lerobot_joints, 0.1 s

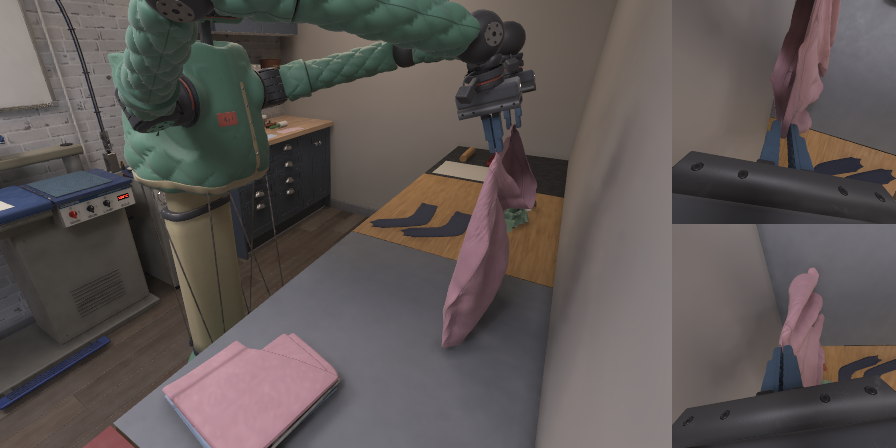R joints 120 24 -119 83 -69 60 -40, 950 -50 528, 30 17 -94, -95 1 -30, 2. L joints 109 41 -101 85 -81 72 -47, 949 217 528, 30 -18 -94, -95 0 -31, 11. Torso joints 840. Base. Camera 1043 -835 709, -46 76 -45, 85 52 0
{"right_j1.pos": 119.9, "right_j2.pos": 24.4, "right_j3.pos": -119.0, "right_j4.pos": 82.7, "right_j5.pos": -68.8, "right_j6.pos": 60.2, "right_j7.pos": -39.9, "right_grip.pos": 2, "left_j1.pos": 108.7, "left_j2.pos": 40.8, "left_j3.pos": -101.0, "left_j4.pos": 85.4, "left_j5.pos": -81.4, "left_j6.pos": 72.3, "left_j7.pos": -47.4, "left_grip.pos": 10, "t1.pos": 839.8, "forward.pos": 0.0, "left.pos": 0.0, "turn_left.pos": 0.0}

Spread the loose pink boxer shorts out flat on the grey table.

{"right_j1.pos": 120.5, "right_j2.pos": 25.3, "right_j3.pos": -121.3, "right_j4.pos": 87.1, "right_j5.pos": -71.7, "right_j6.pos": 56.0, "right_j7.pos": -36.4, "right_grip.pos": 0, "left_j1.pos": 108.0, "left_j2.pos": 42.9, "left_j3.pos": -101.7, "left_j4.pos": 89.8, "left_j5.pos": -84.5, "left_j6.pos": 69.5, "left_j7.pos": -44.9, "left_grip.pos": 5, "t1.pos": 839.9, "forward.pos": 0.0, "left.pos": 0.0, "turn_left.pos": 0.0}
